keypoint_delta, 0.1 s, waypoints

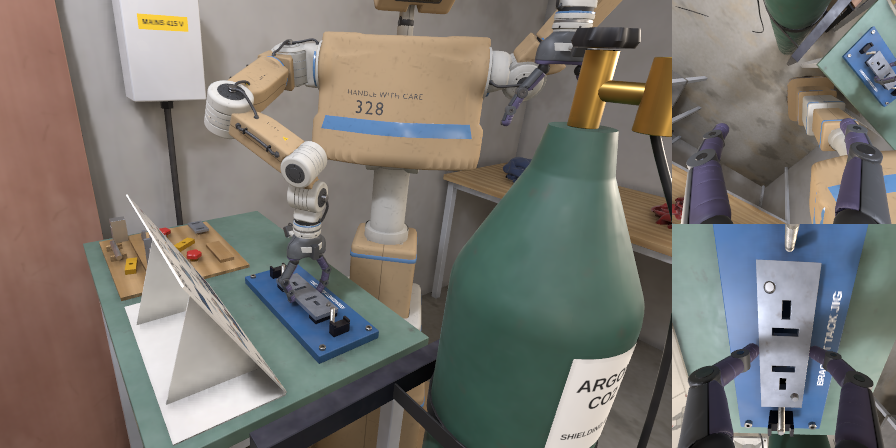R -49 514 816, -1 100 1, 82 0 57, 57, tips 0 -37 146, 0 37 147. L 393 106 769, 0 100 0, -98 0 18, 126, tips 0 75 146, 0 -74 147. Base. Camera 560, 2 39 92, 100 -4 0

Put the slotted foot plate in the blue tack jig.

R500494500492500495508500505t500494500i500506500 L500500500500500499500500499 B500500500
